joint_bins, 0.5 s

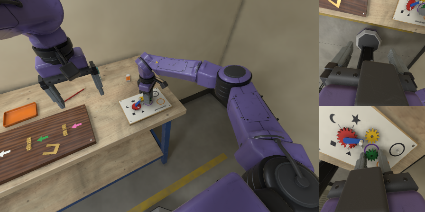R joints 89 37 80 70 64 96 141, 614 -243 43, 0 0 -100, 68 -74 0, 33. L joints 156 -4 36 81 16 -92 64, 478 14 312, 0 0 -100, 0 -100 0, 94. Torso joints 750. Camera 118 -37 612, 57 -31 -76, -48 -88 0

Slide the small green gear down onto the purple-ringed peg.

126 128 128 128 128 126 129 1 128 128 128 128 128 128 128 255 128
